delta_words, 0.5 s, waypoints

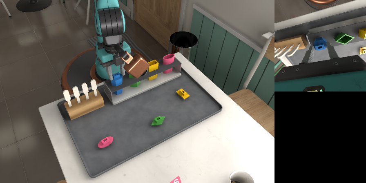R -92 651 695, 0 100 -1, 87 0 50, 41. Camera 770, -1 73 68, 100 2 0

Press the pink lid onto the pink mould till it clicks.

R left 1 up 19 near 9 tipaway 0
